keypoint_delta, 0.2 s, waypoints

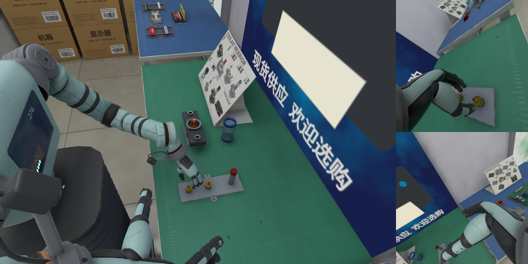R -13 272 108, 27 48 83, 82 33 -46, 81, tips 13 -10 103, 18 89 104, 3 90 105. L -12 728 428, 0 100 0, -85 0 53, 37, tips 13 -15 104, 20 -65 105, 6 -64 105. Base. Camera 801, 2 74 67, 100 -3 0

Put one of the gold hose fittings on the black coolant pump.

R500500500500500500500500500 L500501500497500503504500498t500499500i500500500m500500500
